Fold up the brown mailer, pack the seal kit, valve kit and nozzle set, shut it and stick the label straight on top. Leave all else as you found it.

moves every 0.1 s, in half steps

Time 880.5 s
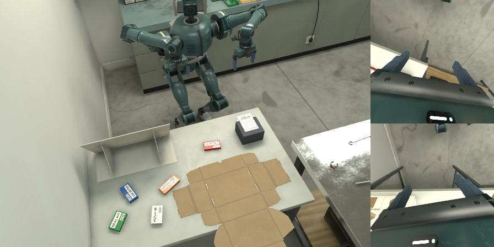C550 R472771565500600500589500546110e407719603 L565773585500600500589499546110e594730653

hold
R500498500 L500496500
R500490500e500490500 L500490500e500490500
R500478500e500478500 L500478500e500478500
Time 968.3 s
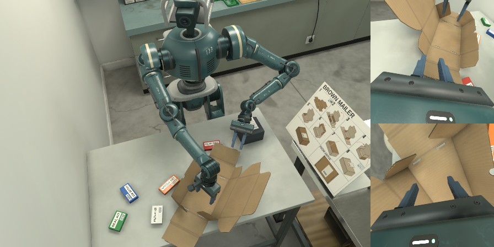C550 R500806400488599495432495573073e467737465 L542799461470554421406498534031e617755549

L498504528497462504500
L498508528497462504506
L498512528497462504500
L499516525499462503507
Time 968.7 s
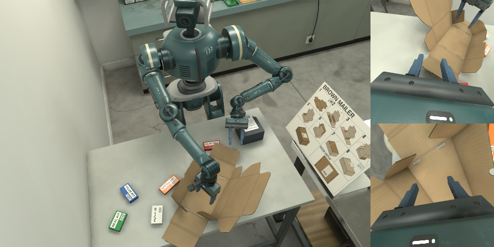C550 R500806400488599495432495573073e467737465 L541800467492551415400495507044e611766552

L499516525500462504500
L499518525499462503505
L499520525499462503500
L499520521497462504505
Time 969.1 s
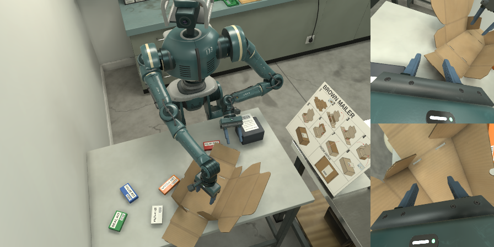C550 R500806400488599495432495573073e467737465 L541804472514551415403492479056e600777553

L502522517497462504500
L504522512499462503504
L505522506499462503500
L506522504499462503504
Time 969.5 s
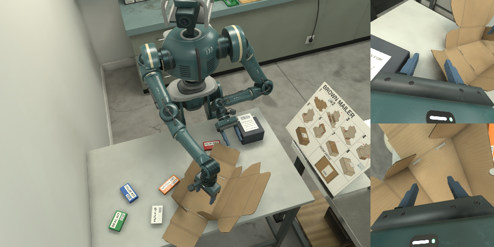C550 R500806400488599495432495573073e467737465 L542808475537551422413490452065e588786553

L506524499497462504500
L506526495497462504503
L508528489499464503500
L508528485499466503500
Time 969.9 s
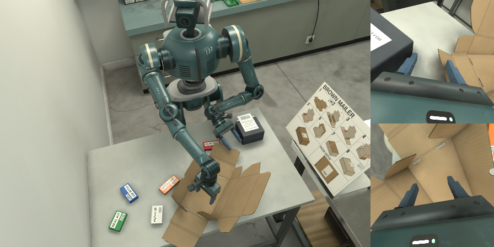C550 R500806400488599495432495573073e467737465 L544814474556551434429487430072e576791551

L507528483499470503500
L506524481499476503500
L504514487499486503500
hold
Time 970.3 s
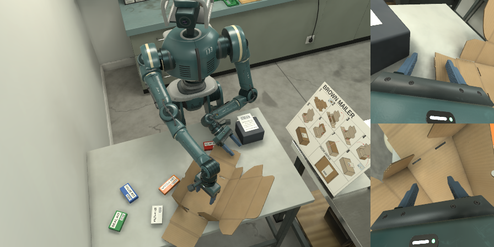C550 R500806400488599495432495573073e467737465 L545818470566551444443485419072e568793547

hold
hold
R503480501502494490460 L496468500502506499478e496504511
R503460501505490479500 L491434500502512499500e489508523
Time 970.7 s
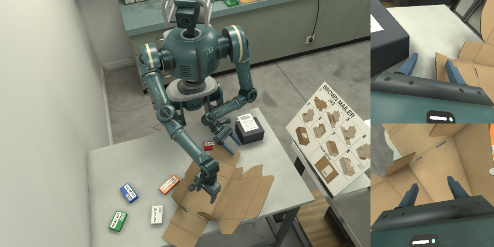C550 R501803400493600496429498571069e464738464 L545814470564551443441485421066e568793548

R485458505506486472500 L486408494500520500500e483508529
R469472514509484469500 L484398486500528500500e488504517
R448488517508482467500 L485394479500534500500e506498490
R440498519508482467500 L485396474499534498500
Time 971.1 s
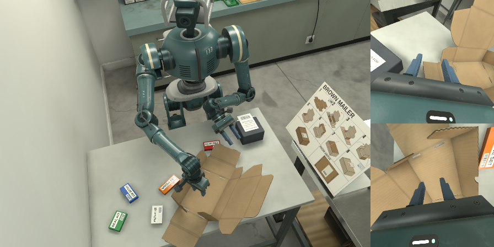C550 R493798403516599500422512562034e441740460 L541793467550552431426485435050e566794551

R436502519508482467500 L486402473497532499500
R437502521508482467500 L487416478500528500500
R435502522508484467500 L492450488500516500500
R435502522510484466500 L496482496
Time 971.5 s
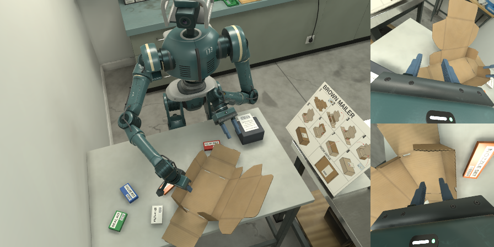C550 R479798407538592509420528553033e420746465 L539778464539552424416485448050e568791543

R434502520508482467500
R437502521508482467500
R446508523507484470500
R464518522507486474500
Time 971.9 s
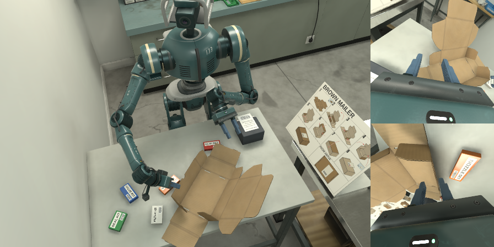C550 R467799412557580519422544545033e409749470 L539778464539551423416485448050e568791543

R497540521
R530556520502496495500 L502500499500502500500
R542556517
R533544512 L500500500500500500500
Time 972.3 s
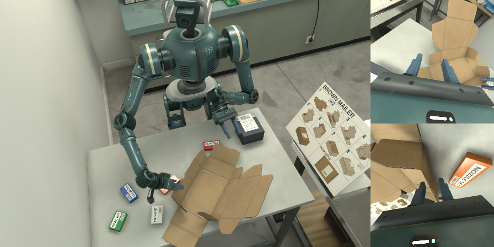C550 R471808415560577522423548543033e411755472 L539778463538551423416485448050e569791543

R517524507
hold
hold
R502500499500500500467
hold
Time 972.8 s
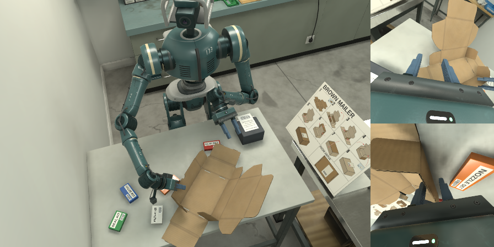C550 R473811416560577522423547543029e412756472 L539778464538551423416485448050e569791543

hold
hold
hold
R498500501
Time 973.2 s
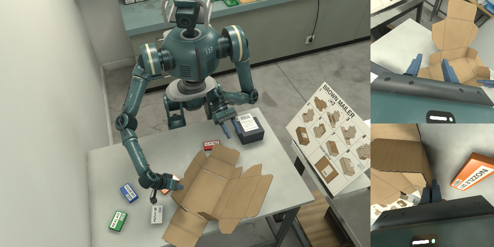C550 R473811416560577522423548543003e412756472 L539778464538551423416485448050e569791543

hold
hold
hold
L502500499
L504498496496498502500
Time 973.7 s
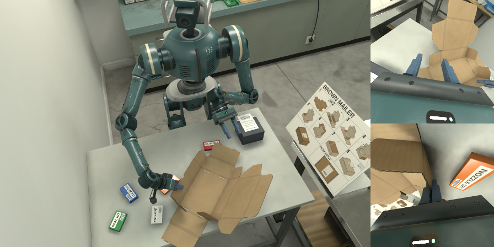C550 R473811416560577522423548543003e412756472 L539778463538551423416485448050e569791543

L509496491491498505500
L516494483485496505500
L522490478479494508500
L528486470473494509500
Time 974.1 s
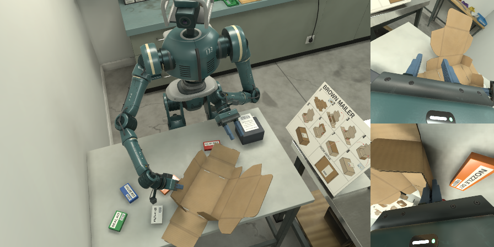C550 R473811416560577522423548543003e412756472 L542777460539545420418476447050e571791544

L534480465468494512500
L540476464462496514500
L540470464459500516500
L540466464457504517500
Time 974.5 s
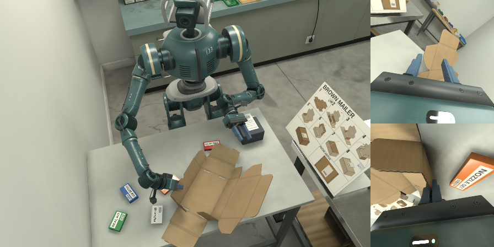C550 R473811416560577522423548543003e412756472 L550772453537526411423455454050e578790548

L540462464455508518500
L537460468455514518500
L533458472455520518500
L528460479460526518500e556470530
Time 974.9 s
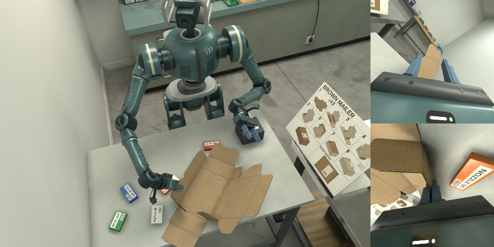C550 R473811416560577522423548543003e412756472 L558763445527500404428433480050e588786554

Re504506503 L520464486467534519500
L513468491475540517500
L507478496481544516500e550464533
L502488504489548514500e549460531
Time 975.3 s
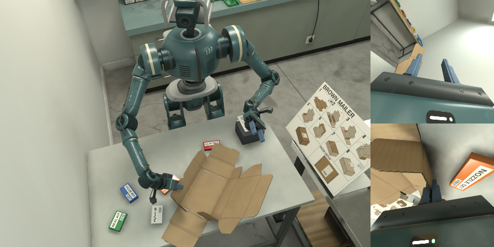C550 R473811416560577522423547543003e413757473 L561757443500483402437423513050e600779561

L498500510502550513500e547458530
L497510517511550512500e542456530
L498518523519546511500e539456528
L501528529526542507500e537456524
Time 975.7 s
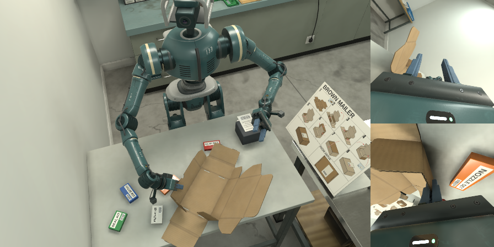C550 R473811416560577522423547543003e413757473 L561759447464490407453416528050e609770567

L503532532532540506500e535456520
L509538536538534503500e530456519
L515540535539528503500e526458516
L518538536538522501500e522462513
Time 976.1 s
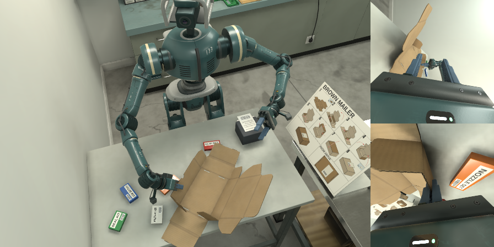C550 R473811416560577522423547543003e413757473 L564767455443512419461409514050e615760571

L520534535538516499500e520464512
L519530533535512498500e516468510
L519524529529510499500e513474507
L516520523524506499500e510480506
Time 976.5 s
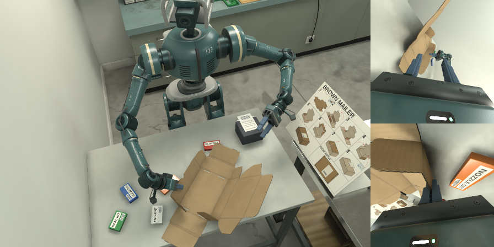C550 R473811416560577522423547543003e413757473 L568773462437531429460408496050e619754574

L513514518518504500500e506486504
L508510512511502499500e504492503
hold
L500500500502500499500
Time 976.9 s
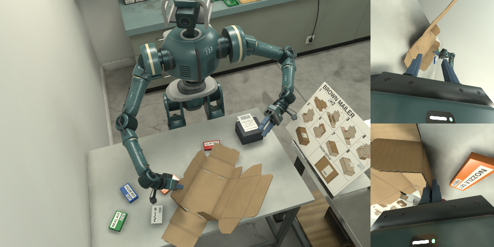C550 R473811416560577522423547543003e412757473 L569775464436536432459409490050e620752575

hold
L500500500
hold
R498488501496500493500
R495468503489500483500
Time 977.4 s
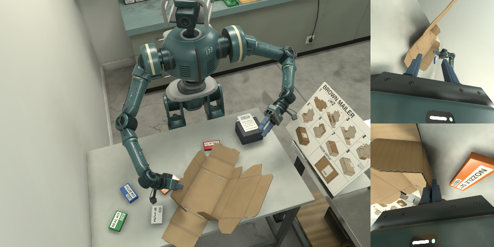C550 R473810416561576521424549543003e411757473 L569775464436537432459409489050e620751575

R495436503488502481500
R499406503493504486500
R506388504494508488500
R513386504494512488500
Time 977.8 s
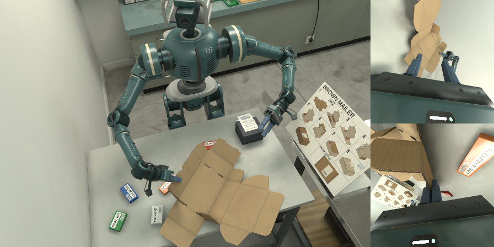C550 R473792417570570514431560541003e401754477 L569775464436536432459409489050e620751574

R522420504493520486500
R532464506489528483500
R540492513489532483500
R546498520490528485500
